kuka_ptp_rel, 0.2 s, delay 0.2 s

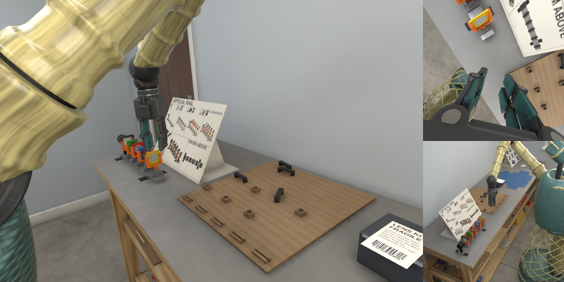R joints 136 27 49 123 -60 -59 52, 579 -46 1045, 0 0 -100, 35 -94 0, 36. Torso joints 638. Base. Camera -7 -617 1284, 81 50 -30, 50 -86 -8

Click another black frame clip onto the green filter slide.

PTP_REL {A1 -0.99, A2 3.67, A3 -1.18, A4 -2.35, A5 -1.76, A6 -2.07, A7 -9.27}
SET_torso({t1 1.6})
